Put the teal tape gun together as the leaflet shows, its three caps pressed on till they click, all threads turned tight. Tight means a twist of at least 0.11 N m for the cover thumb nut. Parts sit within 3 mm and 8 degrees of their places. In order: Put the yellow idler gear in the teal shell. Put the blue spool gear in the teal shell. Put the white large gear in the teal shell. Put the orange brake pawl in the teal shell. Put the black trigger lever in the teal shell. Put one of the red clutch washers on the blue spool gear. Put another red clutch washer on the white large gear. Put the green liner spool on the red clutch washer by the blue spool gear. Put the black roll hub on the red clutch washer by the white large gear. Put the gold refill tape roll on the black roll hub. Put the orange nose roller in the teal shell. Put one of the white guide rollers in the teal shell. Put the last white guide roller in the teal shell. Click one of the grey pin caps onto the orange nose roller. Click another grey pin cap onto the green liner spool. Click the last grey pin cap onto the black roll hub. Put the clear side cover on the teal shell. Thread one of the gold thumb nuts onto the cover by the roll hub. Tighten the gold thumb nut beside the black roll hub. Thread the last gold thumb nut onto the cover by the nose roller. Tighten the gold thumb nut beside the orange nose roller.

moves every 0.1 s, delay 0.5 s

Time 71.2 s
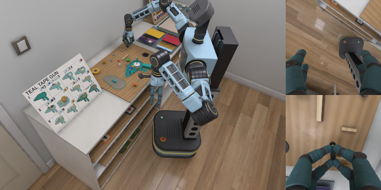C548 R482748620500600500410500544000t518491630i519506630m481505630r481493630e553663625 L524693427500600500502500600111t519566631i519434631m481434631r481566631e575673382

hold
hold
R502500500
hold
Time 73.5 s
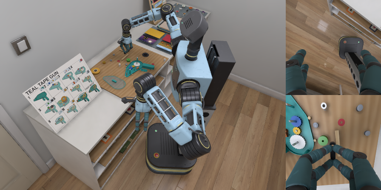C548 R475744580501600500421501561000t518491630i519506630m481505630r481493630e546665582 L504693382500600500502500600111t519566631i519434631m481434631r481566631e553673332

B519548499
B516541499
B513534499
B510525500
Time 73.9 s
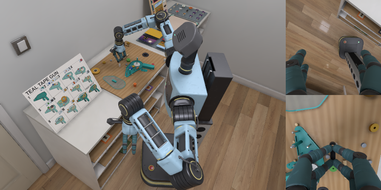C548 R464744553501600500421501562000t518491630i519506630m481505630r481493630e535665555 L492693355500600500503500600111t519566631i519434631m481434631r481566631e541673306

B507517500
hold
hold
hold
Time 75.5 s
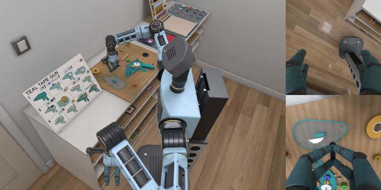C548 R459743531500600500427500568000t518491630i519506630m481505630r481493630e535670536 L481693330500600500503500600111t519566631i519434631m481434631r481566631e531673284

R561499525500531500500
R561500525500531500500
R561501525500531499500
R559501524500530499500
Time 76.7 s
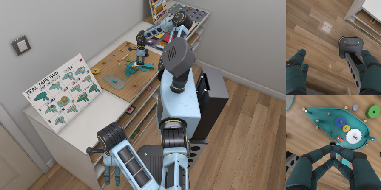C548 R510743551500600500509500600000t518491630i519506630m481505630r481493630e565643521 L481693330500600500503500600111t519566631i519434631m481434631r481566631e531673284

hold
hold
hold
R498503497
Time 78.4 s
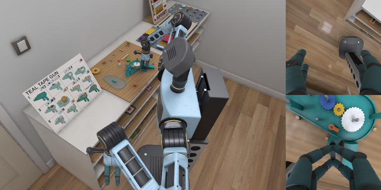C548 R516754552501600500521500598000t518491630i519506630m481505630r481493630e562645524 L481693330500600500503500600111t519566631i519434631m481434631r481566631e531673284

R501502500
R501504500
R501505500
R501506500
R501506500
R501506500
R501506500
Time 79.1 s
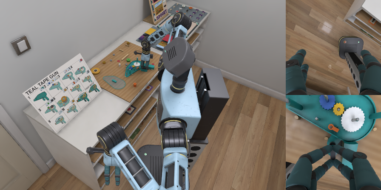C548 R516755552500600501521499598000t518491630i519506630m481505630r481493630e562645524 L481693330500600500503500600111t519566631i519434631m481434631r481566631e531673284

R501506500
hold
hold
hold
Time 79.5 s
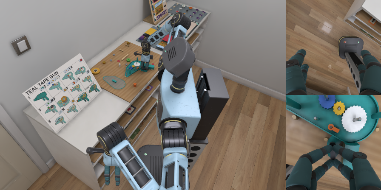C548 R516757552500600501521499598000t518491630i519506630m481505630r481493630e561646525 L481693330500600500503500600111t519566631i519434631m481434631r481566631e531673284

R500500500499500500500i500487493m500488493
Rt500505498i500492495m500492496r500508496
Rt500500499i500500499m500501499r500500499
Rt500496501i500506501m500507501r500494501
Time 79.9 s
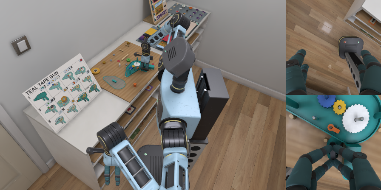C548 R516759552500600501521499598000t518491630i519506630m481505630r481493630e560647526 L481693330500600500503500600111t519566631i519434631m481434631r481566631e531673284

Ri500507501m500507501
Rt500496501
hold
Rm500503500
hold
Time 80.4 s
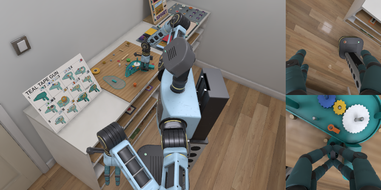C548 R516759552500600500521500598000t518491630i519507630m481506630r481492630e560647526 L481693330500600500503500600111t519566631i519434631m481434631r481566631e531673284

R501496500500501500500m500503501
R502489501500503500500
R503484502500510500500t500501500m500503501
R504482504500520500500m500501500
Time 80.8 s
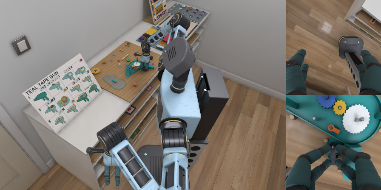C548 R516759552500600500521500598010t518487631i519513631m481511630r481488631e560647526 L481693330500600500503500600111t519566631i519434631m481434631r481566631e531673284

R505484506500533500500t500497500i500503500m500503500r500496500
R506487509500544500500m500502500
R507489511500551500500
R508491512500556500500
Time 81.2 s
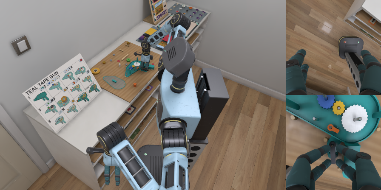C548 R516756552500600500525500597011t518487631i519513631m481514631r481488631e561646525 L481693330500600500503500600111t519566631i519434631m481434631r481566631e531673284

R508493512500558500500
R508494512500559500500
R508495512500560500500
R508496512500560500500
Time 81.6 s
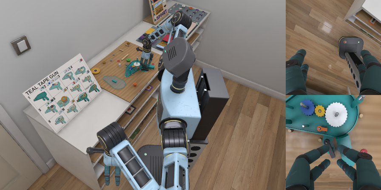C548 R518751555500600500565500576016t518484631i519516631m481516631r481484631e561642522 L481693330500600500503500600111t519566631i519434631m481434631r481566631e531673284

R509497512500560500500
R509497512500559499500
R508498512500559499500
R508499512501560500500e477495499
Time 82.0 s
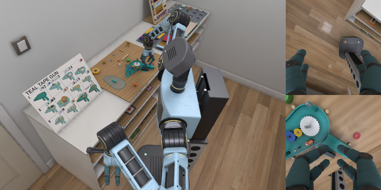C548 R520749559500600500598500518016t518484631i519516631m481516631r481484631e557639521 L481693330500600500503500600111t519566631i519434631m481434631r481566631e531673284

R508499512501560500500
R509500512501560500500
R508500512500559500500
R508501513500559500500
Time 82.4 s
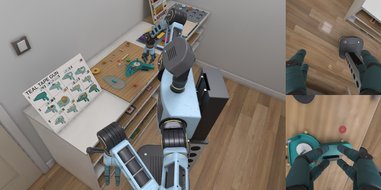C548 R523748563500600499587499451016t518484631i519516631m481516631r481484631e551637520 L481693330500600500503500600111t519566631i519434631m481434631r481566631e531673284

R508502512500559500500
R509502512500560500500
R509503512500558500500
R508504512500556500500
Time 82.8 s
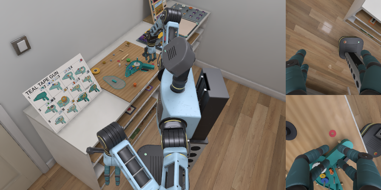C548 R525748567500600500535500406016t518484631i519516631m481516631r481484631e544636520 L481693330500600500503500600111t519566631i519434631m481434631r481566631e531673284

R507505510501550500500
R506506508501543500500
R505507506500533500500
R504508504500523500500
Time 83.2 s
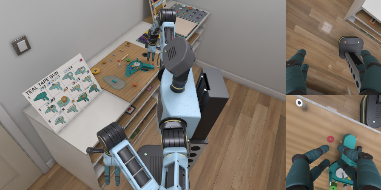C548 R528749571500600499467499406016t518484631i519516631m481516631r481484631e537638521 L481693330500600500503500600111t519566631i519434631m481434631r481566631e531673284

R503506503500513500500
R502504501
R502501500500502500500
R501500499
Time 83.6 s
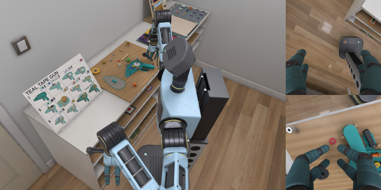C548 R530751574500600500423500436016t518484631i519516631m481516631r481484631e532641522 L481693330500600500503500600111t519566631i519434631m481434631r481566631e531673284

hold
hold
R500507500
R500515500501500500500
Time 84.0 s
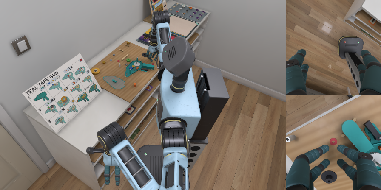C548 R530753575500600500416500445016t518484631i519516631m481516631r481484631e531642523 L481693330500600500503500600111t519566631i519434631m481434631r481566631e531673284

R500519500
R501518500
R501514499
R501510499
hold
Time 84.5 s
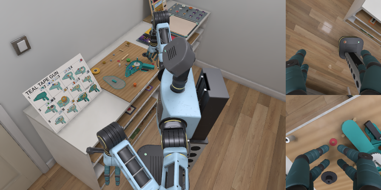C548 R530755575500600500416500445016t518484631i519516631m481516631r481484631e531643524 L481693330500600500503500600111t519566631i519434631m481434631r481566631e531673284

hold
hold
hold
R501500500t500504500i500496500m500495500r500504500
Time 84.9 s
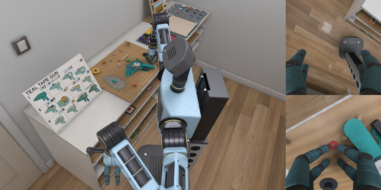C548 R530761575500600500416501445016t518484631i519516631m481516631r481484631e531647527 L481693330500600500503500600111t519566631i519434631m481434631r481566631e531673284

hold
Rt500504500i500496500r500504500
Rt500504500i500496500m500495500r500504500
Rt500504500i500496500m500495500r500504500
Rt500504500i500496500m500495500r500504500
Rt500504500i500496500m500494500r500504500
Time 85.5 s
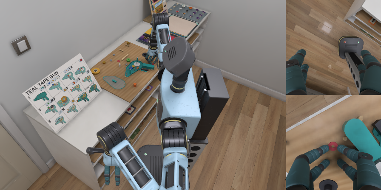C548 R530761575500600500416500445013t518486631i519514631m481515631r481485631e531647527 L481693330500600500503500600111t519566631i519434631m481434631r481566631e531673284

Rt500499500i500501500r500504500
Rt500499500r500504501
Rt500503499i500495498m500496498r500503499
Rt500507498i500490497m500491496r500508496
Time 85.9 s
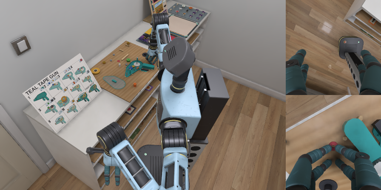C548 R530761575500600500416501445003t518490631i519510631m481510631r481490631e531647527 L481693330500600500503500600111t519566631i519434631m481434631r481566631e531673284

Rt500510496i500486494m500487493r500512493
hold
hold
R498493499500499501500
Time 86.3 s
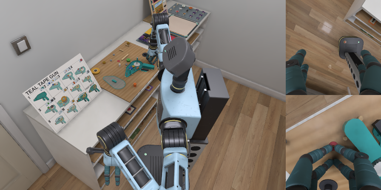C548 R530761575500600500416501445003t518491631i519510631m481505631r481494630e531647527 L481693330500600500503500600111t519566631i519434631m481434631r481566631e531673284

R494486497499497501500
R484480493500492501500
R473478487500486500500
R460479482500480500500
R449481478500475500500
R442485475500472500500
R440489474500470500500
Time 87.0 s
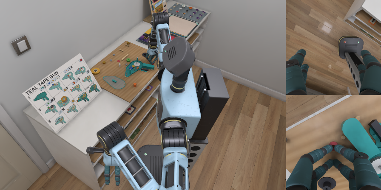C548 R528758575500600500418500442003t518491631i519510631m481505631r481493630e531644525 L481693330500600500503500600111t519566631i519434631m481434631r481566631e531673284

R440493474499470500500e491497494
R443497475499471501500e500501501
R450499478499475501500e505505507
R458501482500479501500e504508508
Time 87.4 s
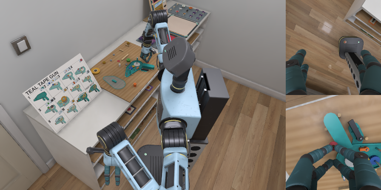C548 R512751568500600500436500423003t518491631i519510631m481505631r481493630e525639519 L481693330500600500503500600111t519566631i519434631m481434631r481566631e531673284

R470503487500485501500e502508508
R479504491500490501500e501508507
R489503495
R496501498500497501500
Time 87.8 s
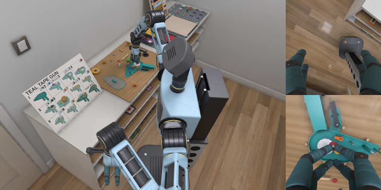C548 R493750560501600500465500406003t518491631i519510631m481505631r481493630e523639518 L481693330500600500503500600111t519566631i519434631m481434631r481566631e531673284

R500500499
hold
hold
hold
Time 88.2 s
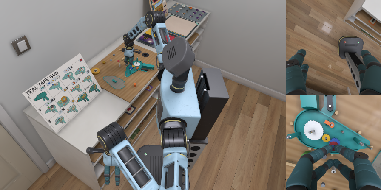C548 R484751556500600500479500402003t518491631i519510631m481505631r481493630e523641520 L481693330500600500503500600111t519566631i519434631m481434631r481566631e531673284

hold
R501501499
R501503499
R501505499
R501506500
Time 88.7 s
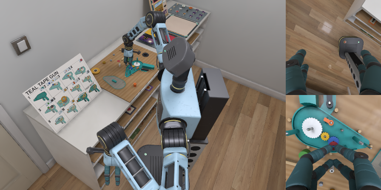C548 R484751556500600500480500402003t518491631i519510631m481505631r481493630e524641520 L481693330500600500503500600111t519566631i519434631m481434631r481566631e531673284

R501506500
R501506500
R501506499
R501506499
R501507500
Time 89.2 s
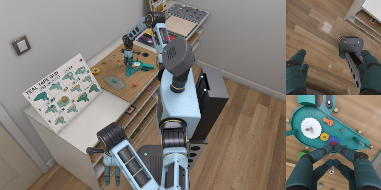C548 R484753556500600500480500402003t518491631i519510631m481505631r481493630e523642521 L481693330500600500503500600111t519566631i519434631m481434631r481566631e531673284

R501507500
R501508500
R501507500
R501506500
